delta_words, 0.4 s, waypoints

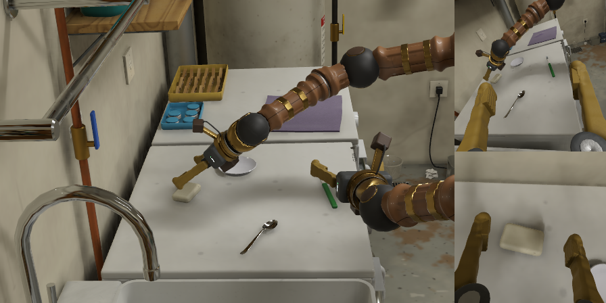R -134 783 1544, -73 61 31, 39 0 92, 100. L 180 610 1181, -11 17 98, 99 10 10, 100. Camera 849, -3 43 90, 100 6 0

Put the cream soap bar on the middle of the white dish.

R left 13 down 42 away 3 tipaway 0 L right 0 tipaway 0
